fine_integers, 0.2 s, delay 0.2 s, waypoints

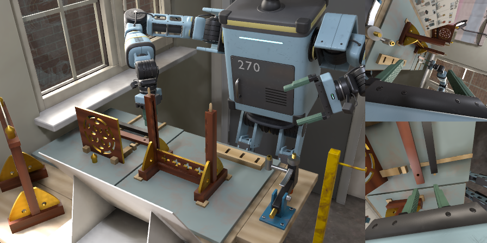R 414 -312 120, 7 6 -100, -100 -4 -7, 37. L 392 233 312, 38 -83 -40, 16 -37 92, 110. Base. Camera 1386 527 824, -71 -50 -49, -56 83 -5
41448,-31203,12003,-22032,21159,-126,3749,39240,23349,31201,19503,4155,2798,11000,0,0,0

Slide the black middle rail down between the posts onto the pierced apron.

39122,-38157,7280,-21665,21359,1242,3749,39234,23363,31332,19461,4071,2849,11000,-27,34,1
